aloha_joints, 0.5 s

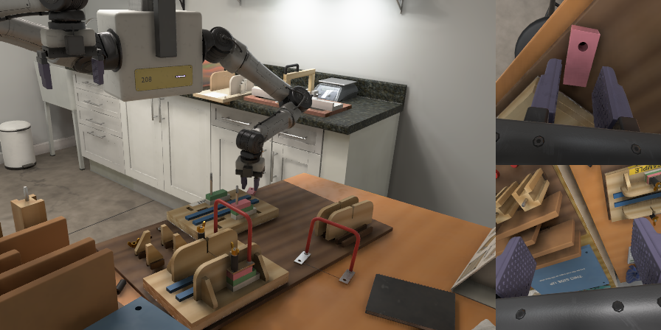R joints 134 64 -119 103 -70 97 -145, 465 -399 519, 0 0 -100, 0 100 0, 94. L joints 32 52 -80 125 43 -88 23, 271 230 56, -9 11 -99, 77 64 1, 33. Torso joints 572. Base. Camera 1436 -668 698, -74 56 -36, 60 80 3
[0.553, 0.905, -1.393, 2.176, 0.751, -1.535, 0.410, 0.35, 2.337, 1.120, -2.073, 1.793, -1.223, 1.700, -2.528, 1.00, 0.572, 0.000, 0.000, 0.000]

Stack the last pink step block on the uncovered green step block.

[0.543, 0.896, -1.399, 2.148, 0.736, -1.514, 0.399, 0.35, 2.337, 1.120, -2.073, 1.793, -1.223, 1.700, -2.528, 1.00, 0.572, 0.000, 0.000, 0.000]
